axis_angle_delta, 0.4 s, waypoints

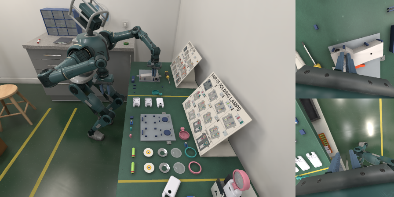R 330 -409 120, 0 1 -100, -98 -19 -1, 29. L 556 25 57, 0 0 -100, -98 22 0, 8. Base. Camera 761 -1130 695, -17 78 -61, 97 24 4

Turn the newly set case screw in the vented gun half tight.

right position: 0.0 0.0 0.0; rotation: -0.96 0.27 -0.01 0.5
left position: 0.0 0.0 0.0; rotation: 0.00 0.00 -1.00 51.3; gripper: 0.0
base: 0.0 0.0 0.0
